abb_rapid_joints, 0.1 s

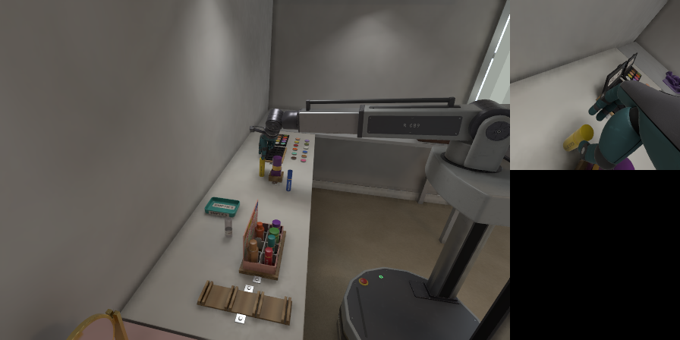R joints 12 83 187 -34 -65 77, 758 -234 893, 10 2 -99, 22 -97 0, 42, tips 15 19 122, 24 76 123, 7 76 123, -9 32 78, -19 32 70. Torso joints 670. Base. Camera 602 887 1391, 15 -88 -46, -98 -18 2
MoveAbsJ [11.7,83.1,187.2,-34.4,-65.1,77.2], vmax, fine, tool0;
g_MoveTo 41.6;
Set_thumb [14.9,19.4,121.9];
Set_index [24.2,75.9,122.5];
Set_middle [6.5,76.1,122.9];
Set_ring [-9.1,31.6,78.0];
Set_little [-18.5,31.9,69.7];
Set_torso [670.5];
Set_base [0.0,0.0,0.0];

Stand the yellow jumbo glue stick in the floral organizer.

MoveAbsJ [11.6,81.5,186.2,-35.3,-63.6,78.5], vmax, fine, tool0;
g_MoveTo 41.7;
Set_thumb [15.0,19.1,122.0];
Set_middle [6.5,75.6,122.8];
Set_ring [-8.9,30.9,76.9];
Set_little [-18.2,31.9,70.1];
Set_base [0.0,0.2,0.0];
